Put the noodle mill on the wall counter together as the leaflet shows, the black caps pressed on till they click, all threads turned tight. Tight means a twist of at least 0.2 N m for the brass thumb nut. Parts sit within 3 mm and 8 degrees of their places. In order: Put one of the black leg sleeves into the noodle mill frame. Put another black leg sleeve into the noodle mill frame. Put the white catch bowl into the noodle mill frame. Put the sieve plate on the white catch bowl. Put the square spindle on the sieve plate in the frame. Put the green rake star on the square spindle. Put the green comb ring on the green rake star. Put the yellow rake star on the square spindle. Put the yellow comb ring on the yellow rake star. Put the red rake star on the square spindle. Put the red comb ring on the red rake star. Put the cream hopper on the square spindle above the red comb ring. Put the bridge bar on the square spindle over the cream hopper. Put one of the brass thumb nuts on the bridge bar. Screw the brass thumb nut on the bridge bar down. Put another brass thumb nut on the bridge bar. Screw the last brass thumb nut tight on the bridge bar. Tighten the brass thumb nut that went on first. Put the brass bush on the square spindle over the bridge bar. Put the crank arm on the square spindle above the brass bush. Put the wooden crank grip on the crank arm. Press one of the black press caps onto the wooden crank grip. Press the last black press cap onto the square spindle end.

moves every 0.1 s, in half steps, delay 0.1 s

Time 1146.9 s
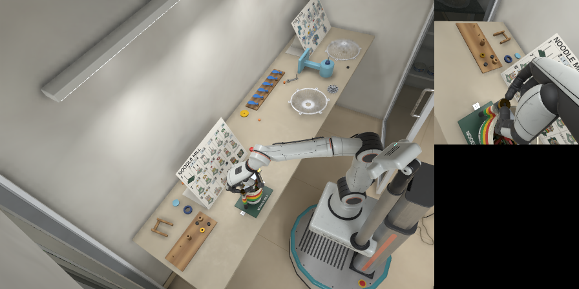C552 R479830428511599495401511509008t525545655i525584656m509564589r485561580l469559572e607756430

R503498503503554500500
R504498501503552500500
R504498501503548500500t500505498i501495498
R504498501501530499500t500502499i500498499
Rt500499500i500501500
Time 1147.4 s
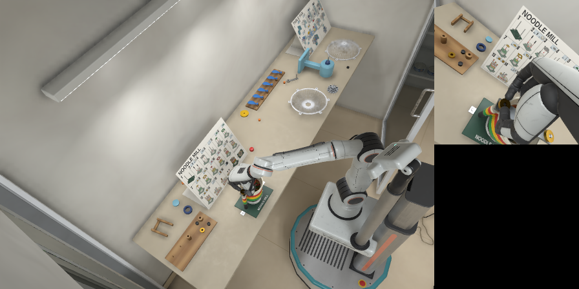C552 R479830428507599492416511554008t525545655i525584656m509564589r485561580l469559572e607756430

R501500501500502500500t500498500i500502500
Rt500497500i500503500
Rt500495500i499506500m500499504r500499502l500499502
Rt500497500i499506500m500498509r500498506l501496504
Rt500499500m500497511r500498505l501498507
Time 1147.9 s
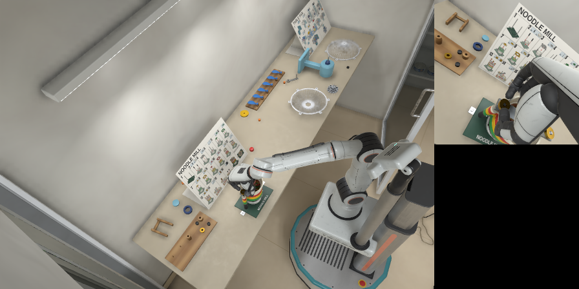C552 R479830428507599492418511556014t524541655i525589656m509563591r486560581l469558573e607756429

Rm500499510r500498509l501499504
Rm500500507l501500503
Rt500499500i500502500r500499507l500500502
R501490501t499493500i499507500m500501502r500500503l500500502
R501480501t498491502i498509502r500500502l500500502
